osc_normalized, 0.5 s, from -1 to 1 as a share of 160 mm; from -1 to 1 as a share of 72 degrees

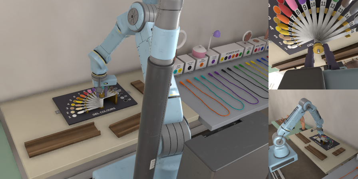R 552 4 890, 0 0 -100, -24 -97 0, 25. Base. Camera -444 513 1679, 68 -48 -56, -53 -84 8

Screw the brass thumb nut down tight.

[0.050, -0.054, -0.001, 0.004, 0.001, -0.831, 0.99, 0.000, 0.000, 0.000]
